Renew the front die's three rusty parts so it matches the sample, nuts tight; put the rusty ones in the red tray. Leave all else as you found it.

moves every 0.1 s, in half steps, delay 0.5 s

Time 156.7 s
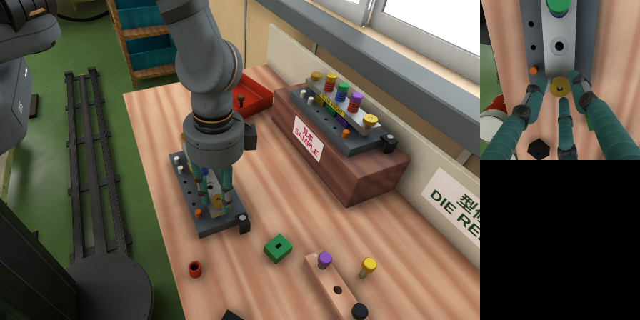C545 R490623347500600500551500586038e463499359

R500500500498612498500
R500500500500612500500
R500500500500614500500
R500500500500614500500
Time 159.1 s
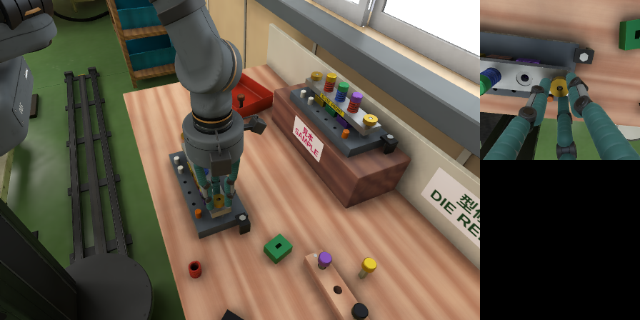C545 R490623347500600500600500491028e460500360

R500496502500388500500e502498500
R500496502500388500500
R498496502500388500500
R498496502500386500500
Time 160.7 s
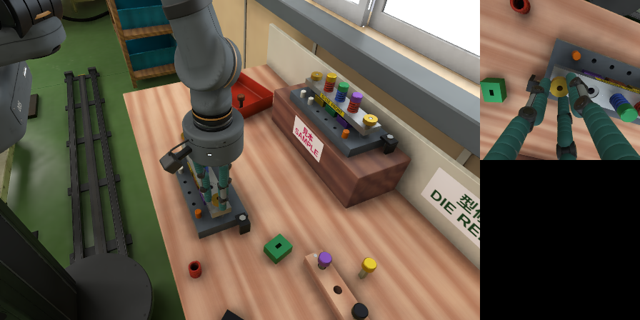C545 R490622348499600500400499499028e466496356

hold
R500482500
R500468494500504500500
R508476468500522500500
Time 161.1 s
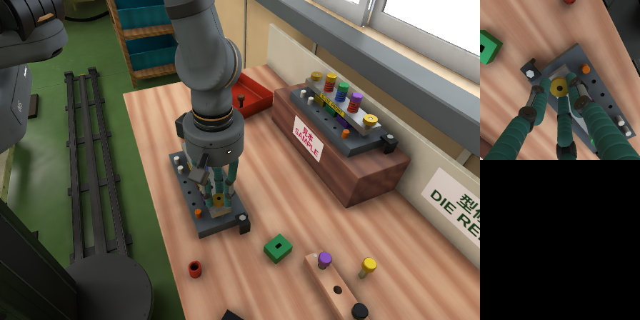C545 R490622347500600500414500449028e468495355

R519498440500542500500
R527532422500552500500e519540446
R527560418500554500500e529562438
R523572428500550498500e527570442
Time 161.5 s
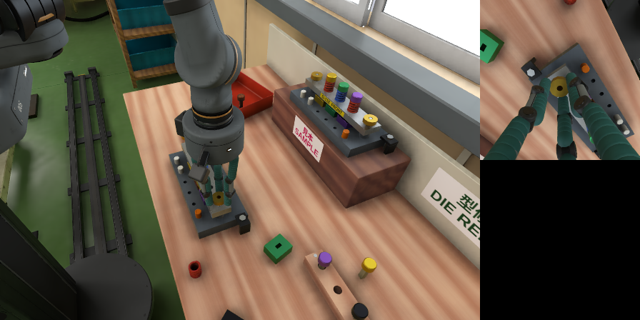C545 R490620347500600500414500449028e467494355

R519568442498542498500e527566452
R510556462498528498500
R508544480498514498500
R504530492
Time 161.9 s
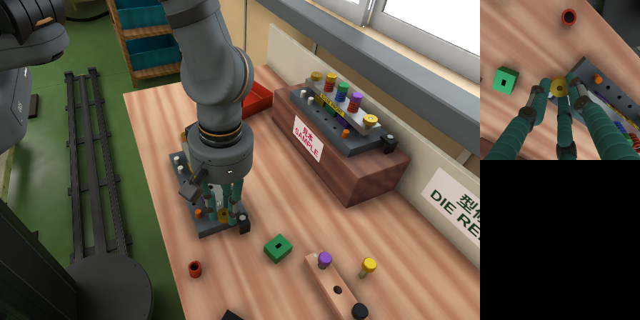C545 R494623335499600500403499477028e468495348

R500520500
R498510502500500500500
hold
hold
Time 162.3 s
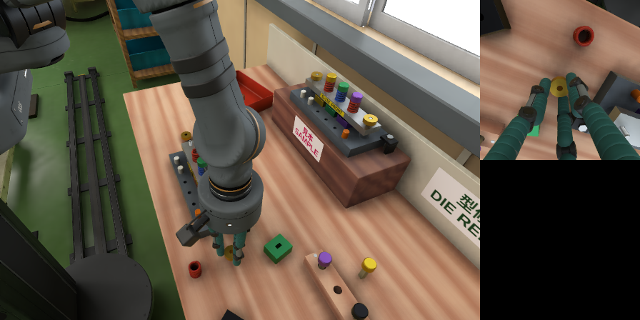C545 R498636324499600500400499504028e474509337

R500500502500500500516
hold
hold
R500498500
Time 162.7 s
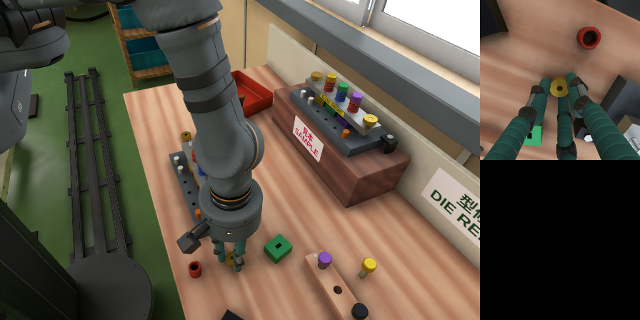C545 R498640323500600500400500505028e475513336

hold
hold
hold
hold
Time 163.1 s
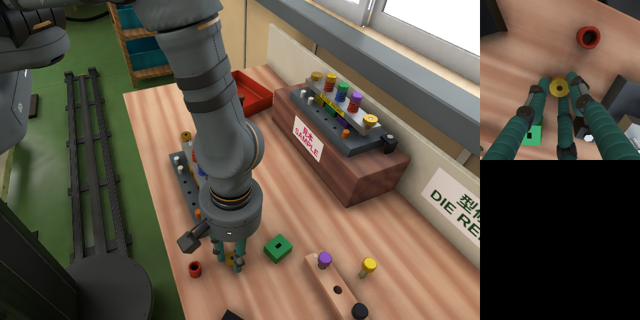C545 R498640323500600500400500505035e475513336

R500486500
R498470502500502500536
R494446512500504500500
R488430526500510500500
R479428548500518500500
R471436568500524502500
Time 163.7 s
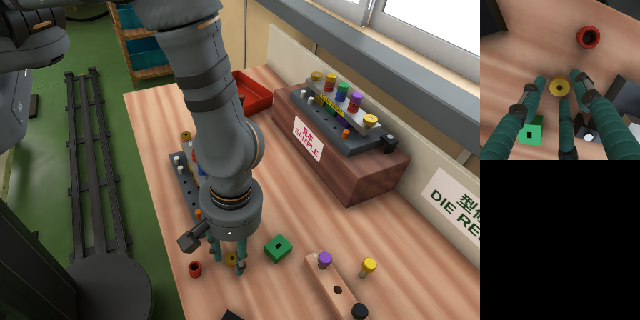C545 R498639323500600500400500505044e475513336

R465448582500528502500
R463456586502530502500
R461460586502530502500
R461462586500530502500
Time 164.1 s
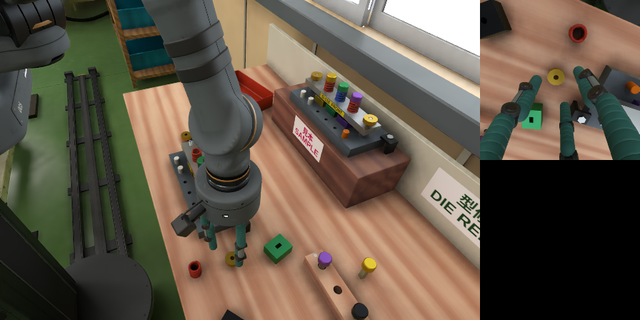C545 R497629326500600500400500509059e471504340

R461466588500530500500
R463474586502530500500
R465494580502528502500
R471520568502524502500
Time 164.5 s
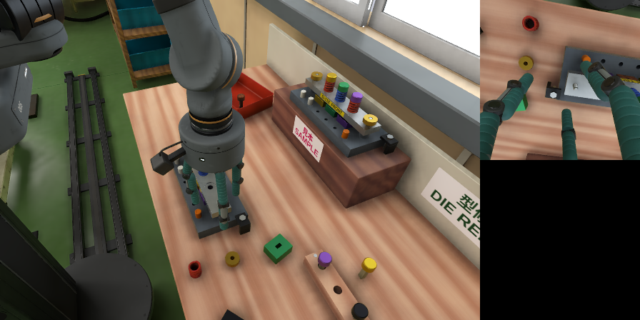C545 R490617342500600500404500528080e463492354

R484546542500516502500
R494558516e526544508
R500548502
R500530498
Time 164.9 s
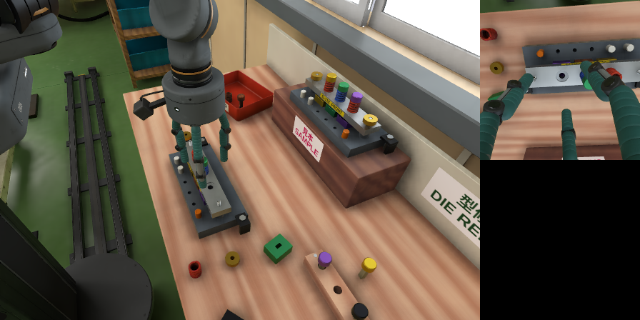C545 R482609361501600500413501549080e454484369

R500514500
R500504500
hold
hold
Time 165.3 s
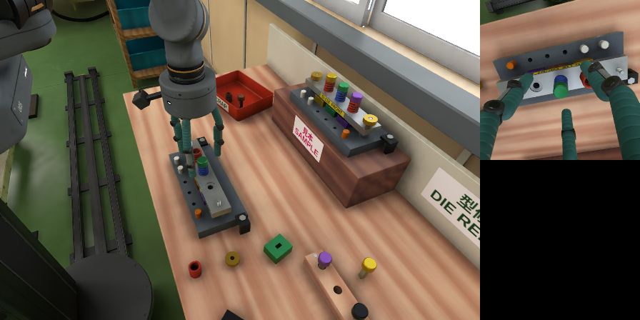C545 R478617370499600499420500560080e456489375

R500512498
R500524498502500498500
R500528500
R500524500
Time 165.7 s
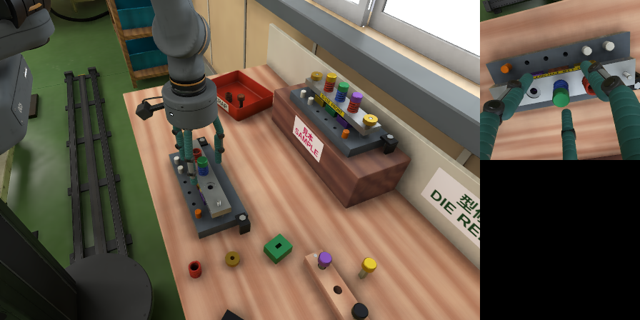C545 R478622370499600500420500559080e458493374

R500518500
R500512500500500500470
R500506500
R500504500
